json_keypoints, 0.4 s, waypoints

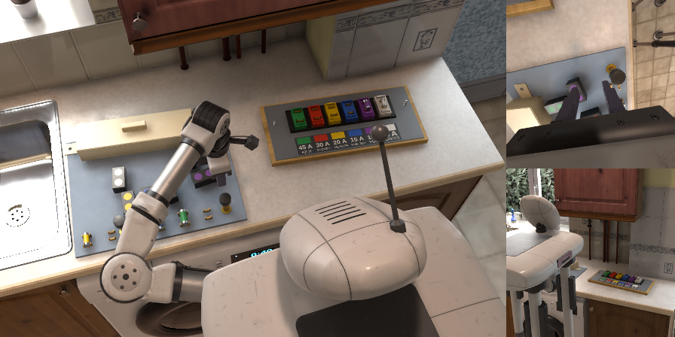R 608 90 104, 0 -1 -100, -100 5 0, 42. Base. Camera -58 200 1252, 49 -14 -86, -30 -95 -1
{"arm": {"points": [608.1, 91.4, 224.4, 639.3, 88.6, 104.5, 577.6, 91.7, 104.3]}, "base": [0.0, 0.0, 0.000]}

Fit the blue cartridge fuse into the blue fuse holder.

{"arm": {"points": [569.1, 244.7, 208.5, 600.9, 243.5, 88.7, 539.1, 245.0, 88.2]}, "base": [0.1, 0.0, 0.000]}
